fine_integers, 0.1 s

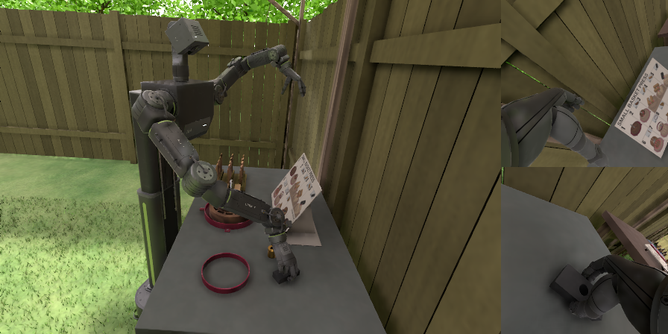R 616 -202 16, 0 0 -100, 80 -60 0, 35, tips 13 15 104, 20 63 105, 6 63 105, -9 34 54, -18 33 48. L 429 374 560, 0 0 -100, -100 0 0, 81, tips 13 10 103, 18 -89 104, 3 -90 105, -11 -90 102, -24 -88 86. Base. Camera 734 -913 715, -33 86 -39, 92 38 5
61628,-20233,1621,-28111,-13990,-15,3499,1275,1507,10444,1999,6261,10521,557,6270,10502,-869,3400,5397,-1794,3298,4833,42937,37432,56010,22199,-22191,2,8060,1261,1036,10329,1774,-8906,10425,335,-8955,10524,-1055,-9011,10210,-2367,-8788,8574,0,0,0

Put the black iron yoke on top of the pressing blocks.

61570,-20116,2287,-28082,-14050,-5,1999,1464,3828,9848,1893,4931,10212,490,5047,10106,-870,3400,5198,-1696,3347,4638,42911,37436,56013,22196,-22187,-3,8060,1261,1036,10329,1774,-8906,10425,335,-8955,10524,-1055,-9011,10210,-2367,-8788,8574,-2,-2,0
